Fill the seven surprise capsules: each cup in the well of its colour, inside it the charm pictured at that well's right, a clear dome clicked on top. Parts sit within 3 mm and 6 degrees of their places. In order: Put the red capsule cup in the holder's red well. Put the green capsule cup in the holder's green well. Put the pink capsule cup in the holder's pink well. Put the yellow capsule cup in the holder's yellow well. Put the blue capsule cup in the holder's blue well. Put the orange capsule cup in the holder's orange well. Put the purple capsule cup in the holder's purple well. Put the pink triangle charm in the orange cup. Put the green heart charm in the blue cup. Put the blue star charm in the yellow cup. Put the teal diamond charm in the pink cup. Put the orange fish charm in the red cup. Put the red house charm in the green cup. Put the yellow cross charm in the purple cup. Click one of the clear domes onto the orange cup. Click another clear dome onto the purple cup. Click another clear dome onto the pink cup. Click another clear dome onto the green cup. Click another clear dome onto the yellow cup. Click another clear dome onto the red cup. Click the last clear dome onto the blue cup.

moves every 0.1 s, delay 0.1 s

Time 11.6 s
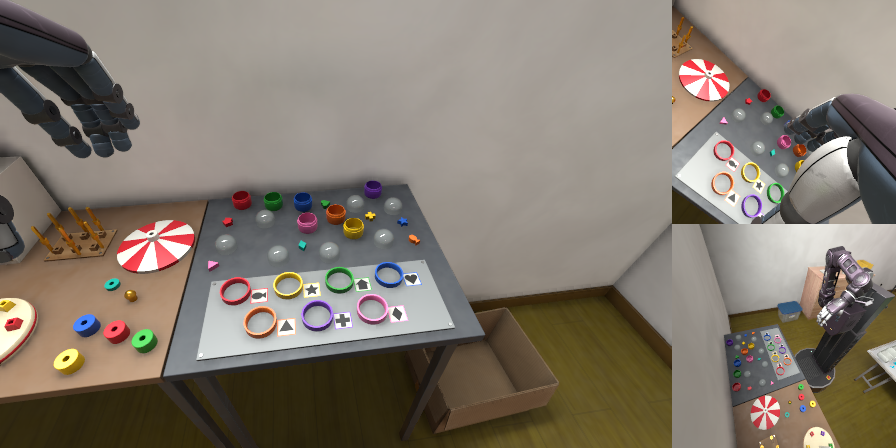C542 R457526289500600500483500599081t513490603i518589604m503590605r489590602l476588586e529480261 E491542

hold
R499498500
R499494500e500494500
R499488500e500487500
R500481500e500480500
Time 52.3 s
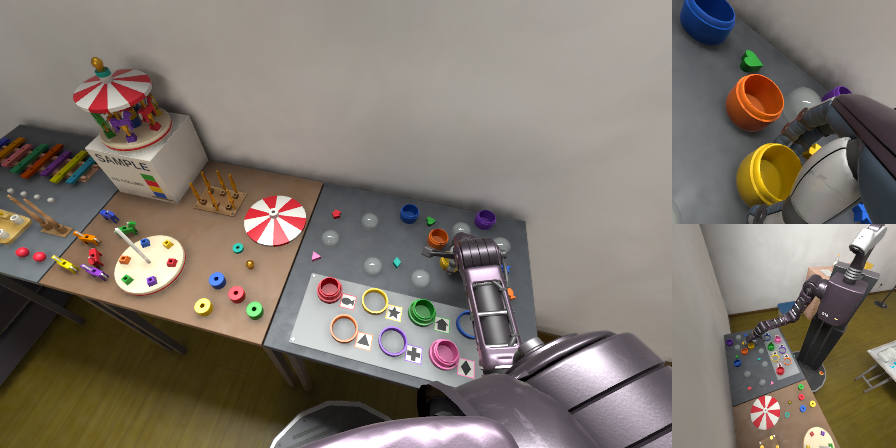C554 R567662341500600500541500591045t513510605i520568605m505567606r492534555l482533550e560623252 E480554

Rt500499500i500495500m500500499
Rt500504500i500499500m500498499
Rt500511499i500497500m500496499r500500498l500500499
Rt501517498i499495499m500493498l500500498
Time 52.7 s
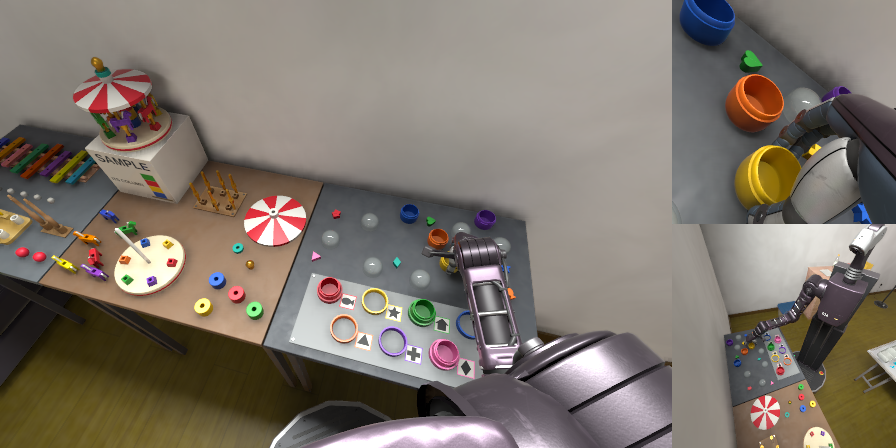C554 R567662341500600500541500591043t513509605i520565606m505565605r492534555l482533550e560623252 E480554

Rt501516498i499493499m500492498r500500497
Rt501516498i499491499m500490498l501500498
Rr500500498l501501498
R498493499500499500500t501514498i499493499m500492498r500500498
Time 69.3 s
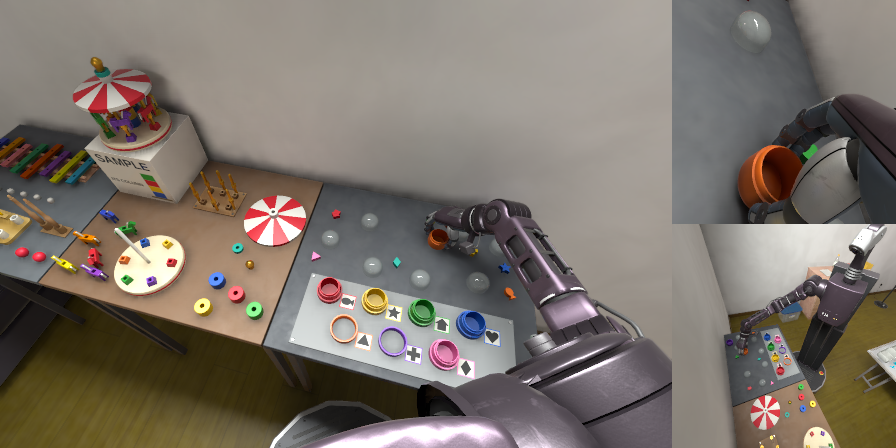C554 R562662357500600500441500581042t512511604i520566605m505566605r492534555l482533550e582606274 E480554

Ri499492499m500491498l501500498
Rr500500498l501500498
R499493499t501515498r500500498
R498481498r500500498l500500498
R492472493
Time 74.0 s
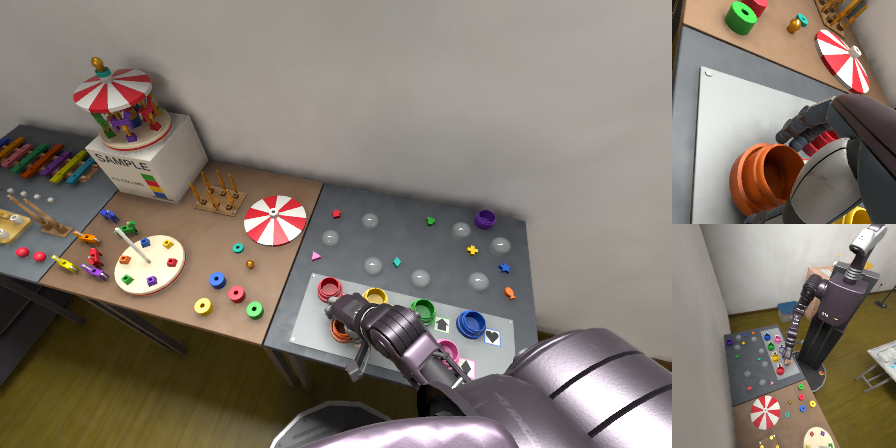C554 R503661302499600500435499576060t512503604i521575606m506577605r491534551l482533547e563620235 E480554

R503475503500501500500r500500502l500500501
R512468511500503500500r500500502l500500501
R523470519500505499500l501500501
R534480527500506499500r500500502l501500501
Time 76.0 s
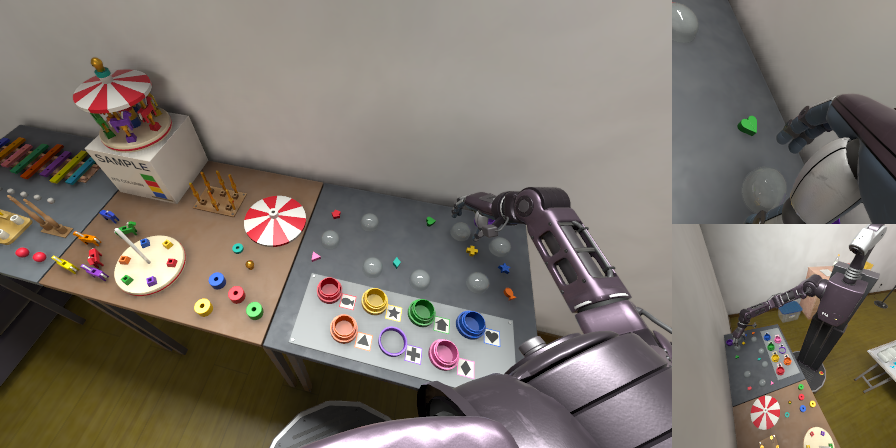C554 R576648358499600500465500594060t512503604i520575606m505576605r491534555l482533549e589602269 E480554

R541501532500506499500
R536504528500505499500
R528506521500503499500
R516504512
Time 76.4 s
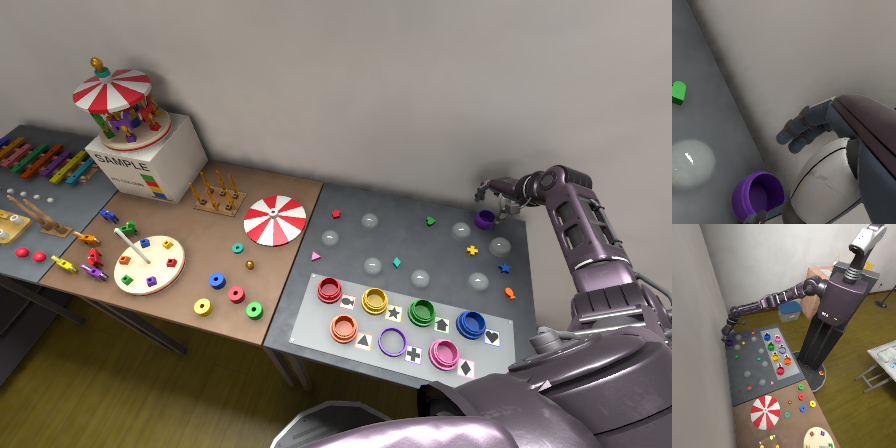C554 R592649370500600500472500596060t512503604i520575606m505576605r491534555l482533550e587597282 E480554

hold
R500500500501501499500
R499500500
Rm498501500
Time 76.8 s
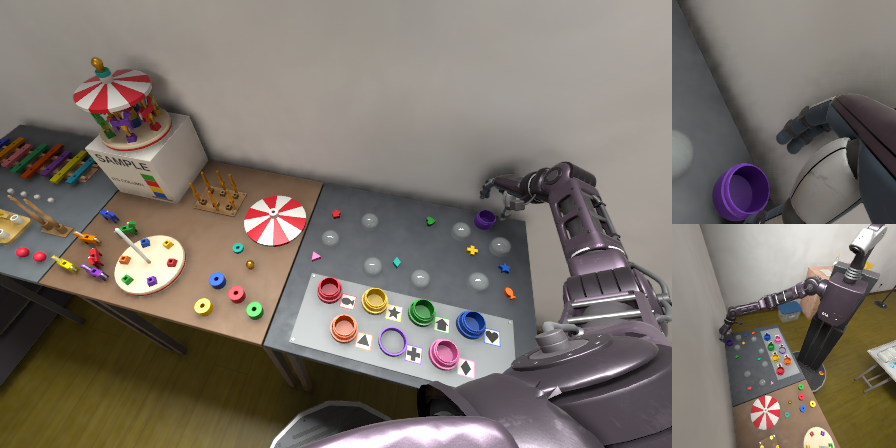C554 R595650372500600500472500596059t512503604i520575606m507575605r491534555l482533549e585595287 E480554

hold
R499508500m498502500
R499522500m498502500
R499531500499501501500
R499530500m498502500
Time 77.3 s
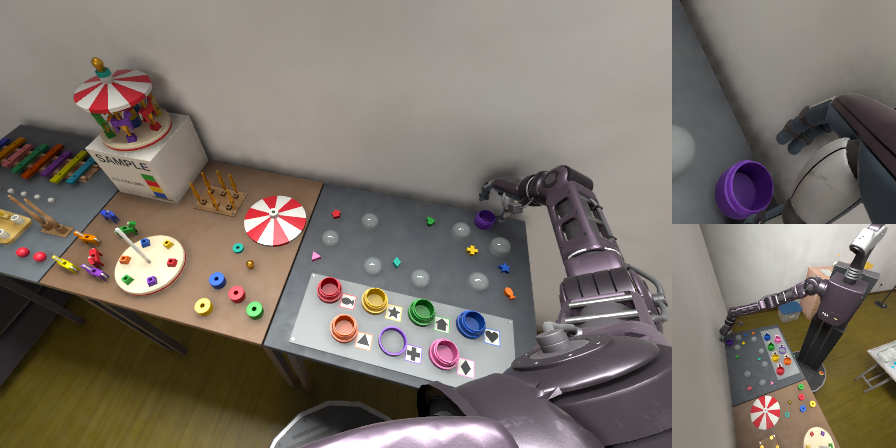C554 R595653372500600501473499596059t512503604i520575606m506575605r491534555l482533550e584596288 E480554

R498521500
R498511500m499503500
Rm499503500
hold
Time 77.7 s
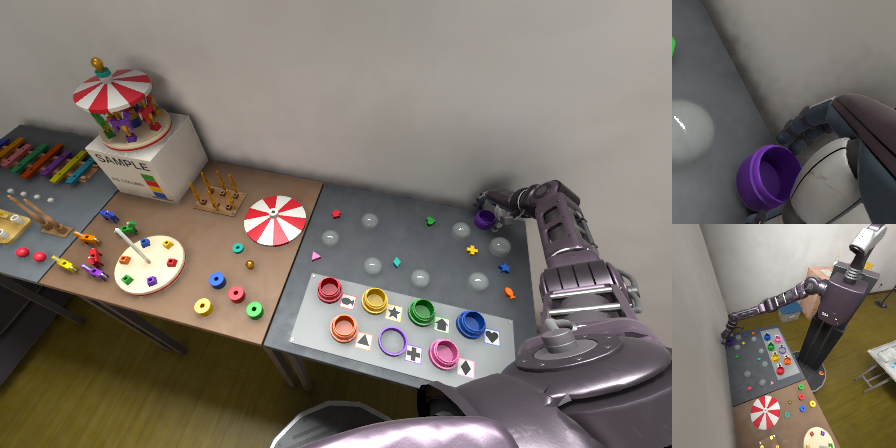C554 R595662372500600500473499596059t512503604i520575606m505575606r491534555l482533549e580598291 E480554

hold
Rt500505500i500496500m500496500
hold
Rt500505500i500496500m500495500
Rt500504500i500496500m500495500
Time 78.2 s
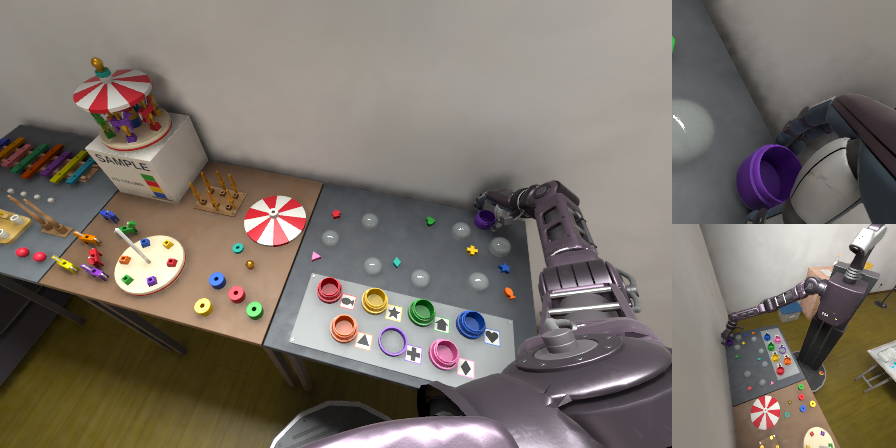C554 R595662372500600501473499596053t512506605i520572606m505573606r491534555l482533549e580598291 E480554

Rt500504500i500496500m500495500
Rt500504500i500496500m500494500
Rt500504500i500495500m500494500
Rt500499500i500495500m500499499
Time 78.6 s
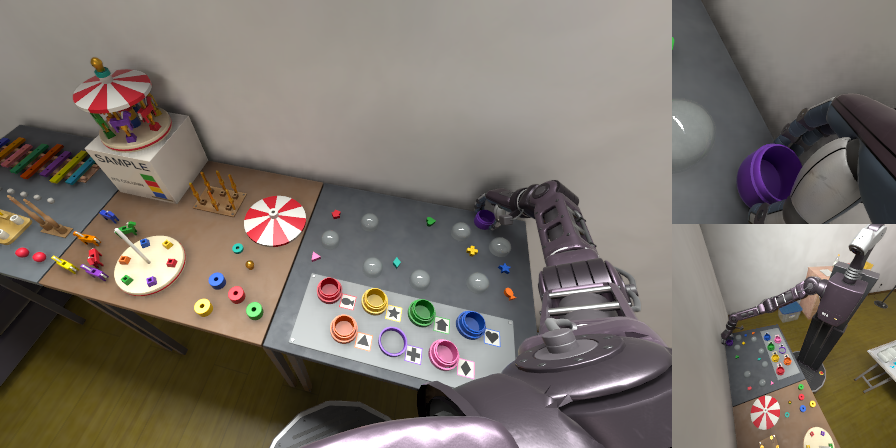C554 R595662372500600500473500596044t512511605i520568606m505567606r491534555l482533549e579598291 E480554

Rt500501500i500499500m500498499
Rt501507500i500498500m500496499r500500499
Rt501514498i500496499m500494498r500500497l501500498
Rt501517497i500494499m500492498
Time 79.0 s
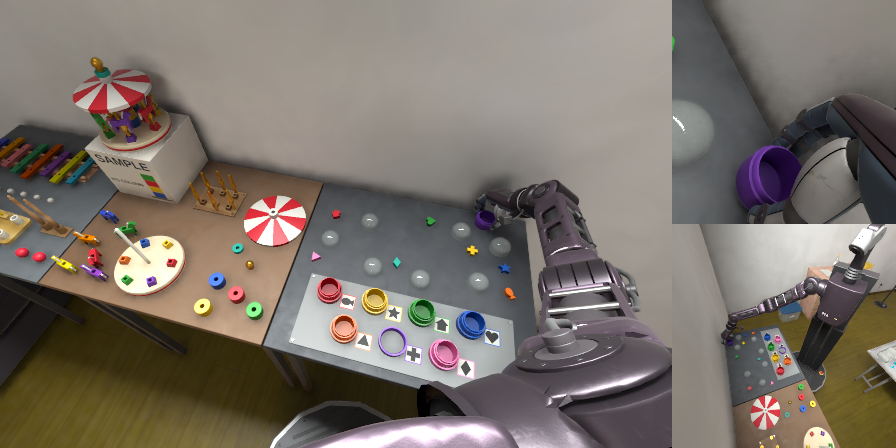C554 R595662372500600500473500596043t512510605i520566606m505565605r491534555l482533549e579598291 E480554

hold
Rt501516498i499492499m500491498r500500498l500500498
Rr500500498
Rr500500498l500500498
hold
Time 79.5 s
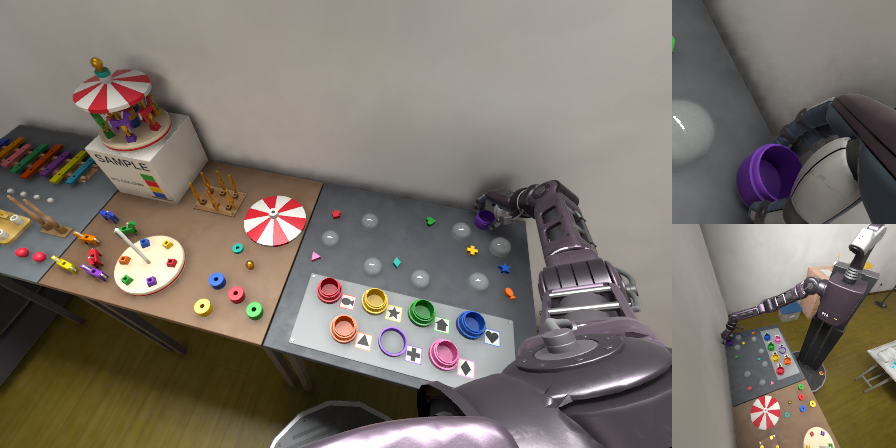C554 R595662372500600500473500596040t513512604i520566605m505564605r492534551l482533546e579598291 E480554

Rr500500498l500501498
hold
hold
R499498499t500516497r500501498l500501499
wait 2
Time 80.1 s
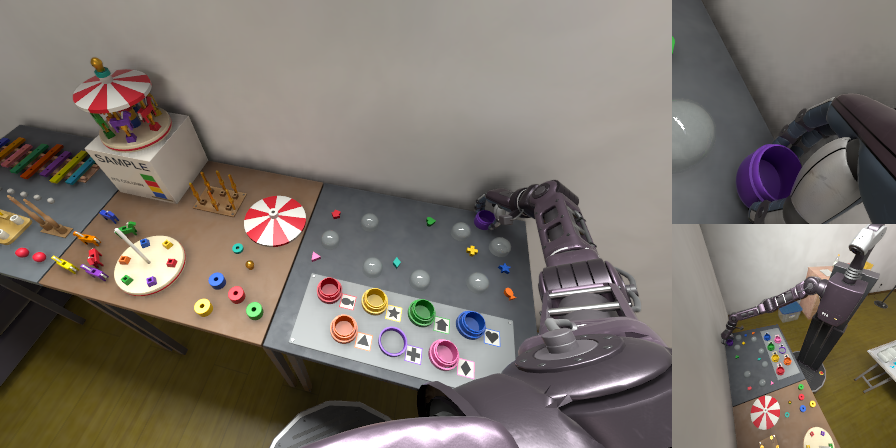C554 R594662372500600500473500596040t513512605i520565605m505564605r492534548l482535544e580598291 E480554

hold
R499485499500499500500
R496471495500498500500
R486466484500495500500
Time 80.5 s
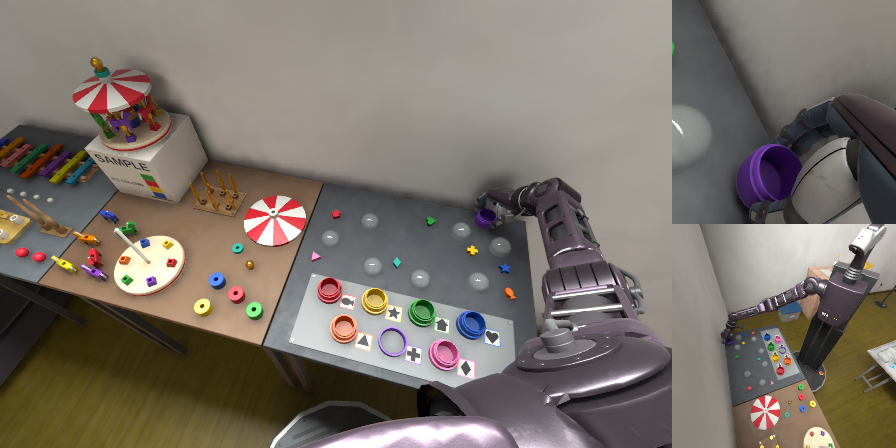C554 R595659371500600500473500596040t512512604i520565605m505564605r492535548l482535543e580598290 E480554

R474472470500492500500
R464483459500490500500e518509453
R460492454500489500500
R458498453500489500500
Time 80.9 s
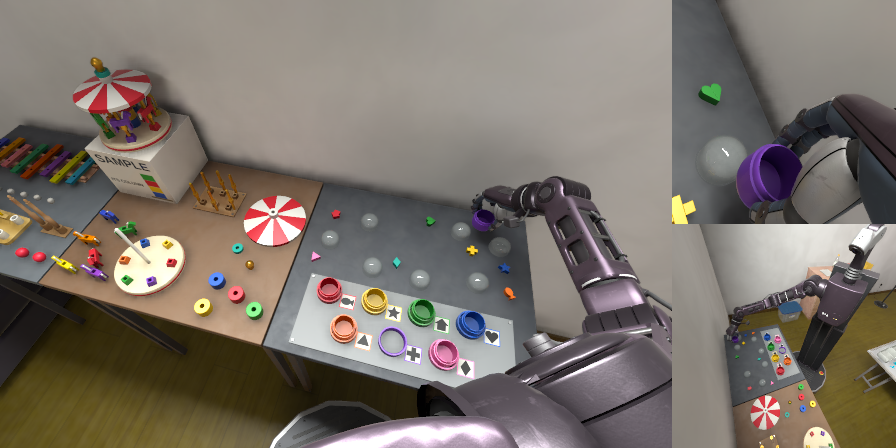C554 R584649360500600500463500593040t512512604i520565605m505564605r492535548l482535543e589599276 E480554

R457500453500489501500
R457501452500489501500
R457501452499490501500
R457501452499490500500
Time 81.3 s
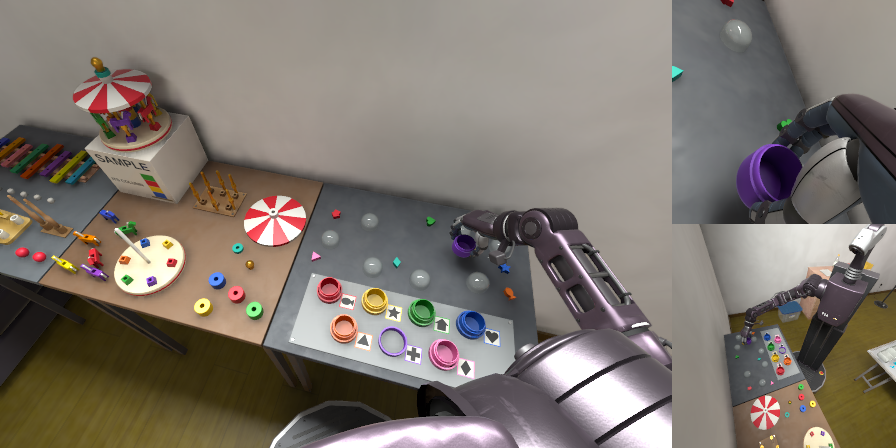C554 R568649342500600501450500586040t512512604i520565605m505564605r492535548l482535543e592602259 E480554

R457500453499489500500
R458501454500489501500
R458501454500489501500e493504469
R458501453500489501500e491505470
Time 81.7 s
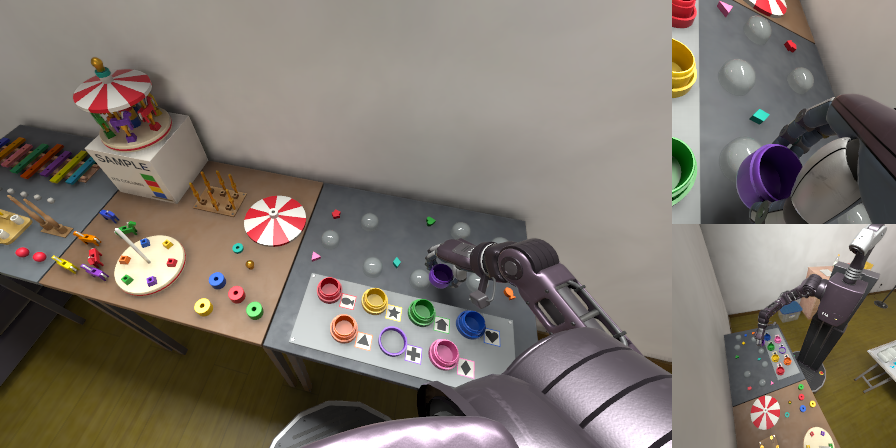C554 R552649324500600500438500579040t512512604i520565605m505564605r492535548l482535543e591603246 E480554

R458500453499489500500e490504471
R459502454499490500500
R460505457499490500500
R466510463500492500500
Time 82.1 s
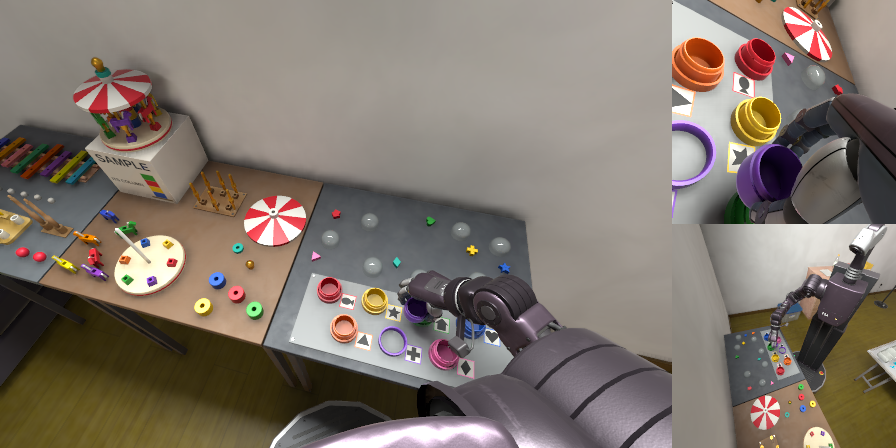C554 R537650305500600500428500569040t512512604i520565605m505564605r492535548l482535543e587605234 E480554

R474513472500493500500
R485510484
R493505494
hold
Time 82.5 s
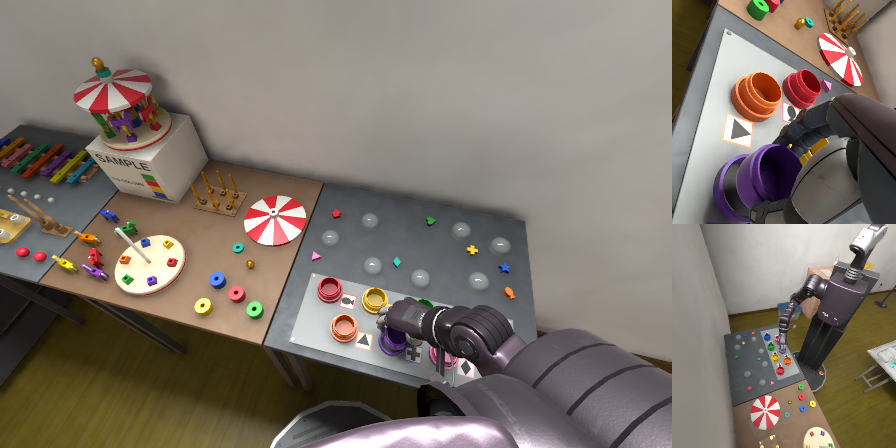C554 R528654296501600500423500563040t512512604i520565605m505564605r492535548l482535543e583606227 E480554

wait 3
R499500501
R499501502
Rt502516498r500501499l500500499
hold
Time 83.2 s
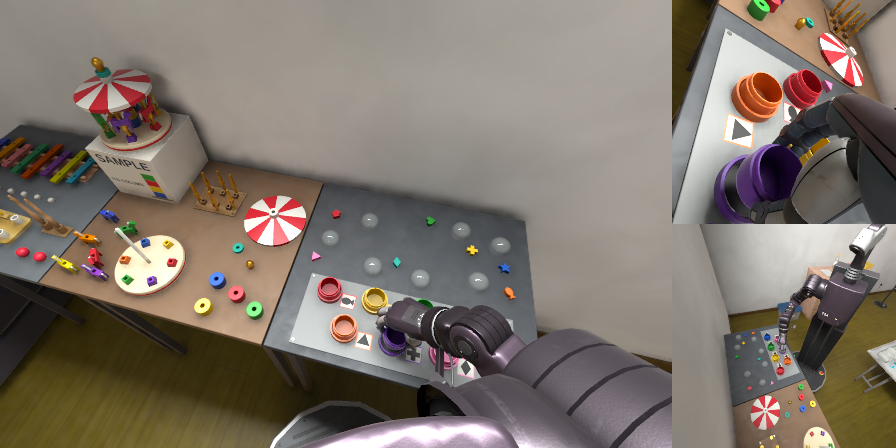C554 R528654296500600500423500563040t512512604i520565605m505564605r492535548l482535543e583606227 E480554

hold
R498508500
R498516500
R498518500
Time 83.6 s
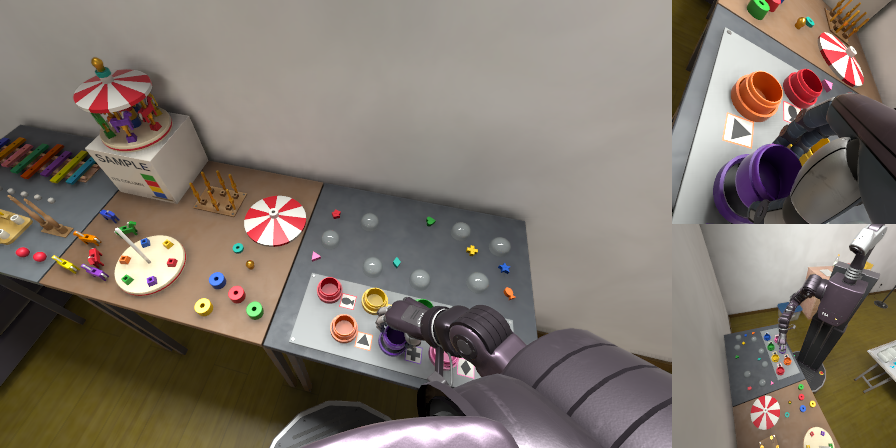C554 R528655296500600500422500563040t513512605i520565605m505564605r492535547l481535542e582606227 E480554

R499514500
R499508500
hold
hold
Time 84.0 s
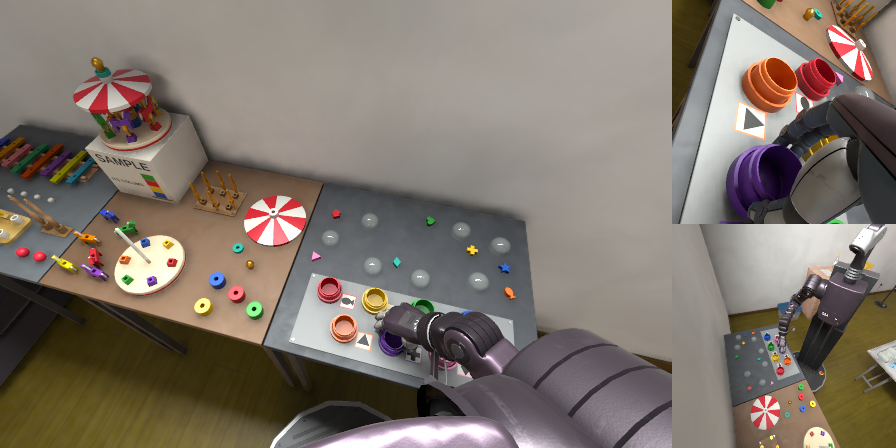C554 R528661296500600500422500563040t513512605i520565605m505564605r492535547l481535542e581607227 E480554

hold
R499501500t500508499i499496499m500496499
R499502500t501500500i500499500m500499500
Rt500498500i500502500m500502500
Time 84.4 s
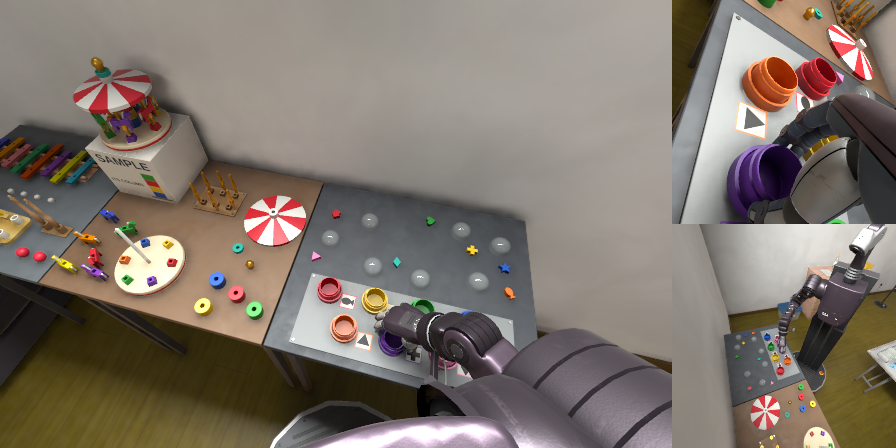C554 R528661296500600500423500563041t513512605i520565605m505564605r492535547l481535542e581607227 E480554

Rt500496500i500504500m500504500
Rt500491500i500511500m500512500r500500501l500500501
R499499500t500488500i500512500m501517500r500499505l501498504
R499489501t500492500m501516500r500499504l500499503
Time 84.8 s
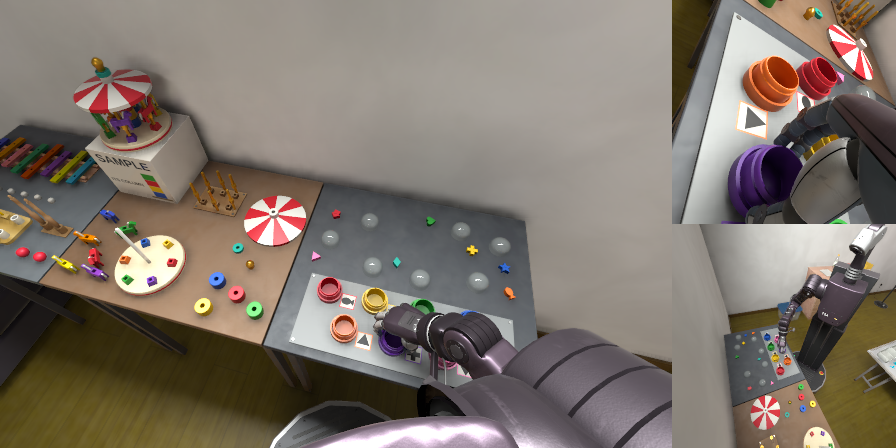C554 R528661296500600500423500563050t513507605i520571605m505568605r492535547l481535543e581607227 E480554

R499477501t500497500m500505500l501499505
R499471500m500499500r500498503e505496501
R499472500m500497500l501499503e505497501
R499482500
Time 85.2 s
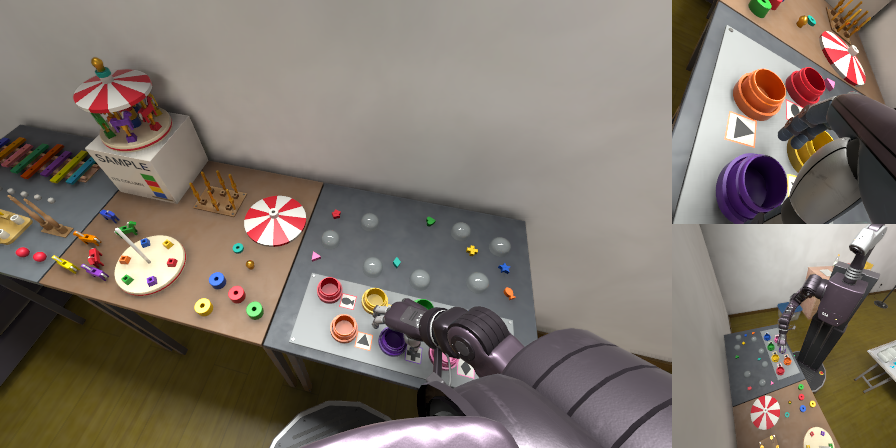C554 R528654296500600500423500563069t513499605i520579605m505581605r492534552l482533548e583606227 E480554

Rr500500501l500500501
R499499501l500500501
Rr500501501
hold
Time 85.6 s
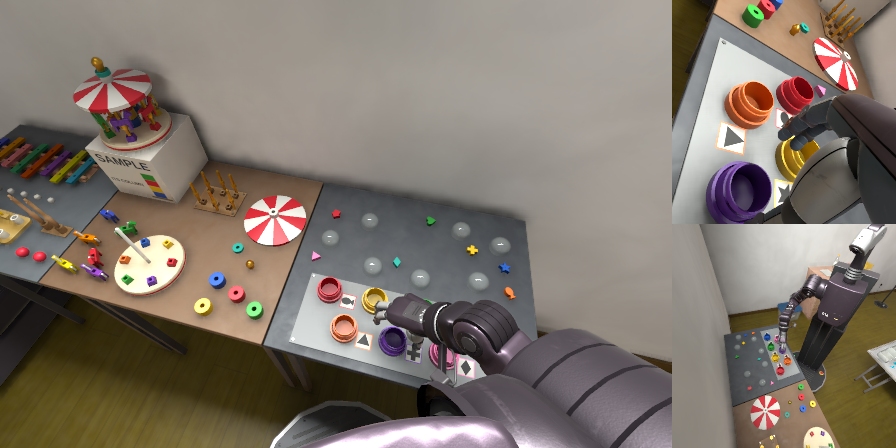C554 R528649296500600500423500563068t513499605i520579605m505580605r492533554l482533550e583606228 E480554

R495501505t500511500i500488500m500488500r500501502
R487502515
R479503526500499500500t500510500i500489500m500488500
R472504535t500509500i500493500m500490500
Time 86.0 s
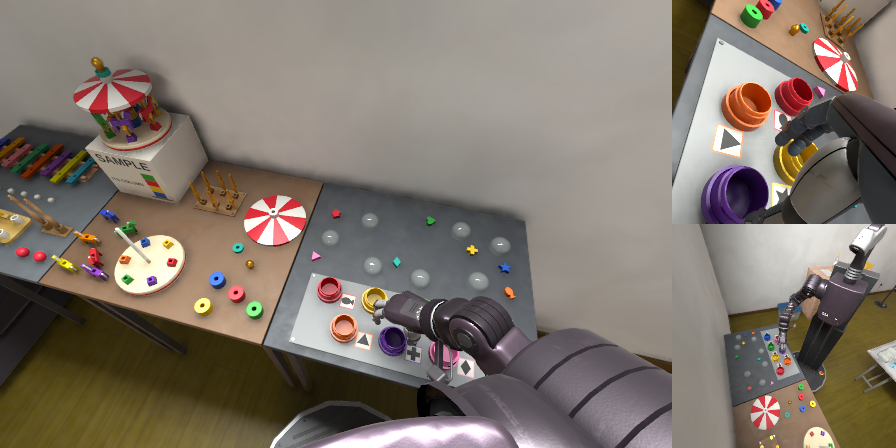C554 R526650298500600500422500563051t513507605i520570605m505571605r492534555l482533550e582608231 E480554

R468504540t500509500i500495500m500495500
R466504542500499500500t500502500i500495500m500496500e469523546
R465504543t500504500e468518547
R464504543500499501500t500507498i500495499m500495499r500500499e475510551
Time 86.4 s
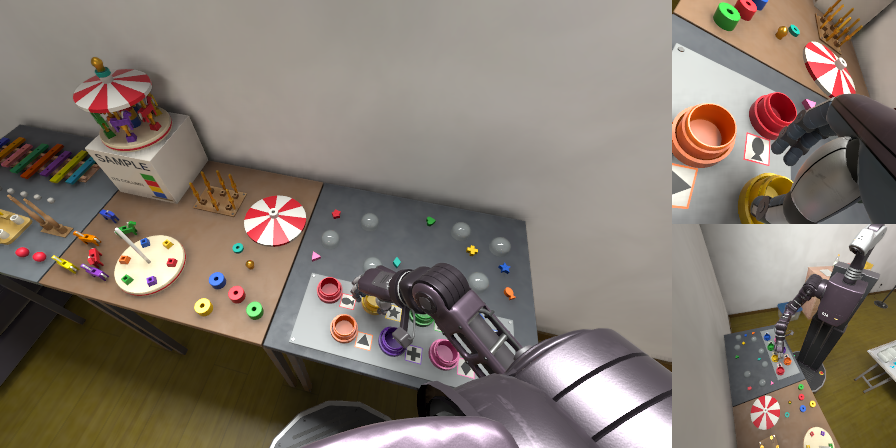C554 R515651312500600500422500562034t513516605i520563605m505562605r492534556l482533550e573617247 E480554

R465504543500499501500t500501499i500499500m500499500e476505551
R466504544t499500500
R466504543500499500500t500498501
R466504541501499500500
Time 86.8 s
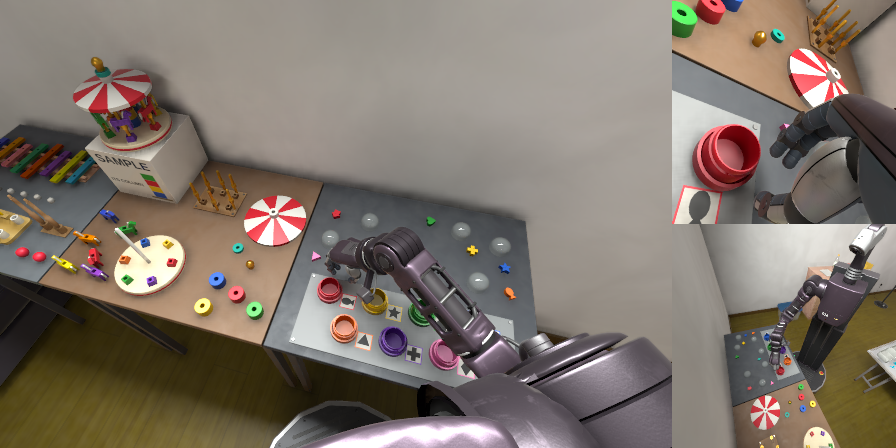C554 R501653329500600499421500561029t513518604i520560605m505560605r492534555l482533550e562621266 E480554

R470503536501499500500
R474503531r500500501
R482502522
R491501510
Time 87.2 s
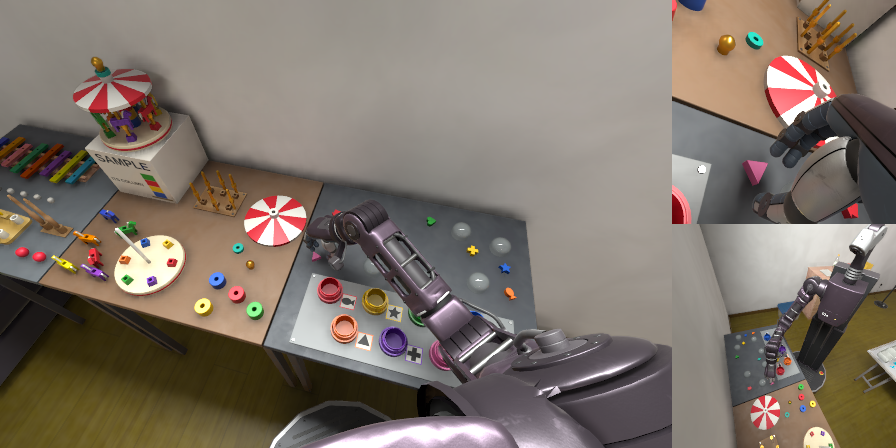C554 R490655344500600500420500560030t513518605i520560605m505560605r492534555l482533550e549620280 E480554

hold
R499499499
R499499499500499500500
hold
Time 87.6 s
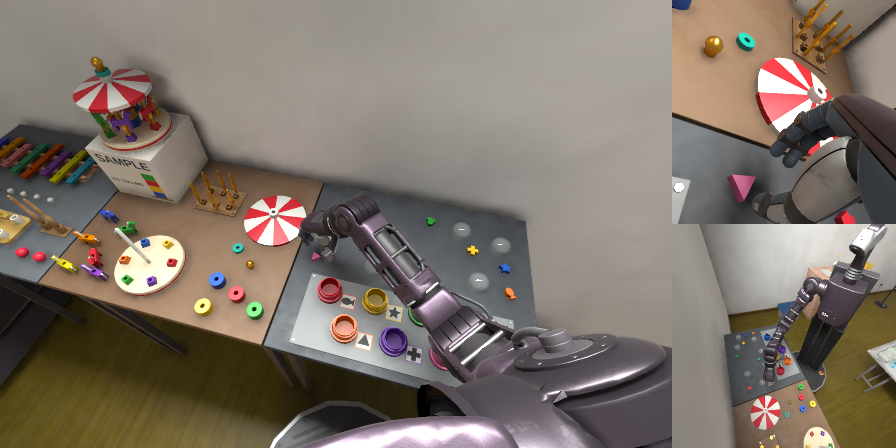C554 R487655347500600500420500560030t513518605i520560605m505560605r492534556l482533550e547619282 E480554

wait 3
R500499499
hold
R500500499
R500500499
hold
hold
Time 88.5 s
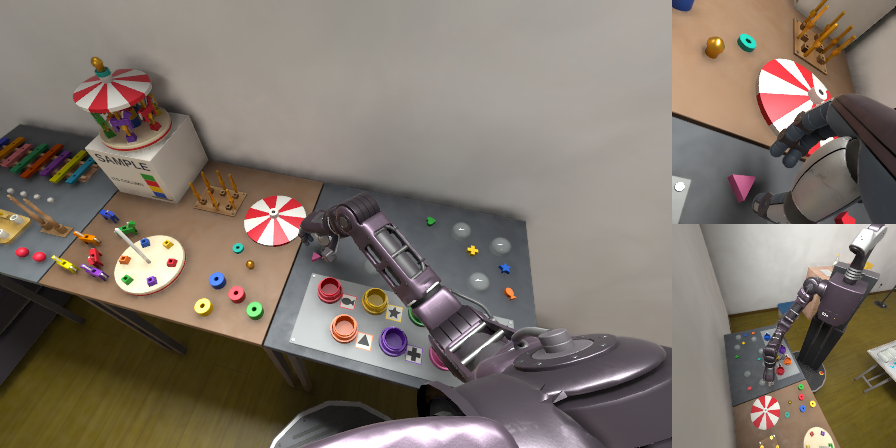C554 R488655347500600500420500559030t513518605i520560605m505560605r492534556l482533550e547619282 E480554

R501494506
R504488513
R506483521
R507483523
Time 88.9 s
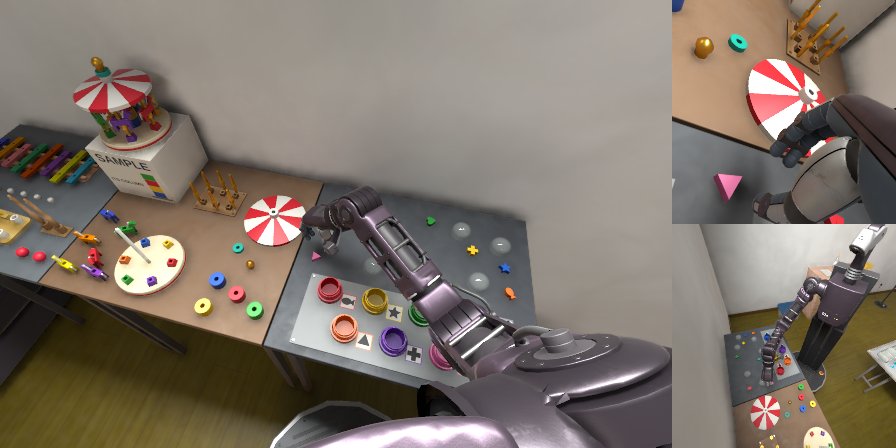C554 R489652350500600500420500559030t513518605i520560605m505560605r492534556l482533550e547618284 E480554

R506482522
R505484518
R503490511
hold
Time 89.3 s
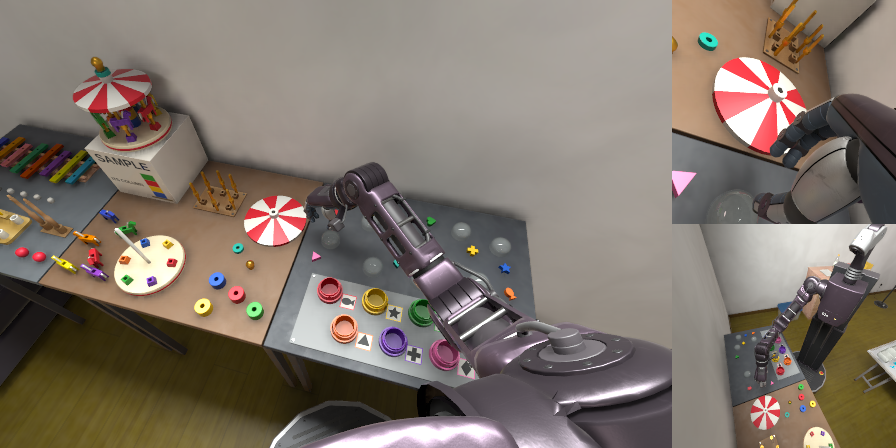C554 R491646358500600500419500559030t513518605i520560605m505560605r492534556l482533550e547614291 E480554

R500499500
hold
hold
Rt505500500i498501500m498491501
hold
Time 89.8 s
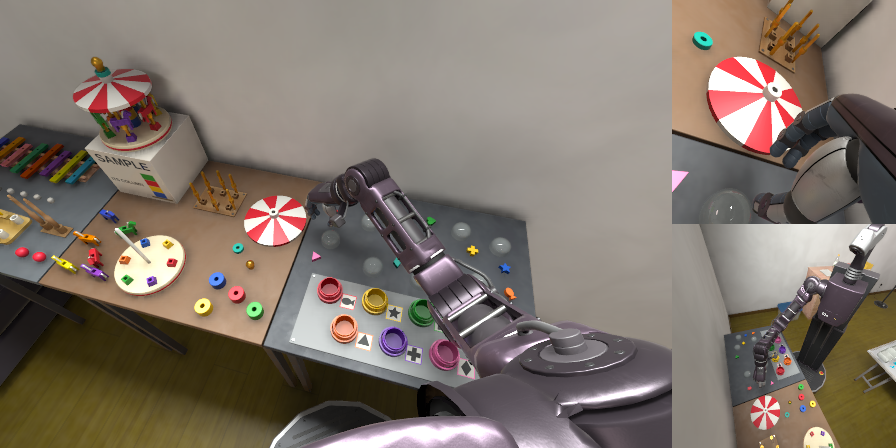C554 R491646359500600500420500559030t513518605i520560605m505560605r492534556l482533550e547613292 E480554

Rm499490500
Rt502500500i499500500m500490498
hold
hold
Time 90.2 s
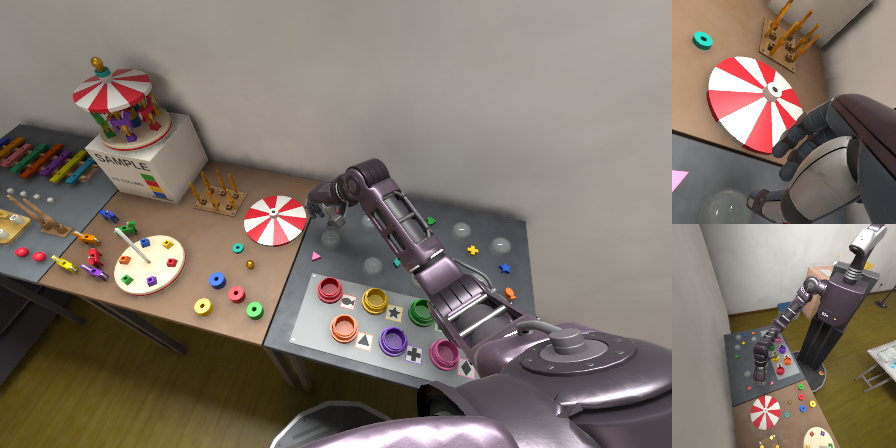C554 R491646359500600500420500559024t518518605i518561605m504547605r492534556l482533550e547613292 E480554

hold
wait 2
R495503485
R491508471501501500500
R489518466
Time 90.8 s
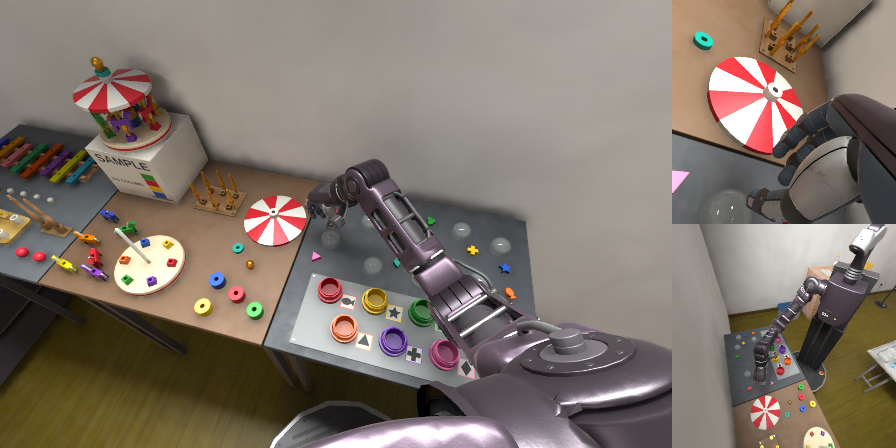C554 R491646357500600500420500559022t518518605i518561605m504544604r492534556l482533550e547614291 E480554

R490527471
R494534483
R497536493
R499530499
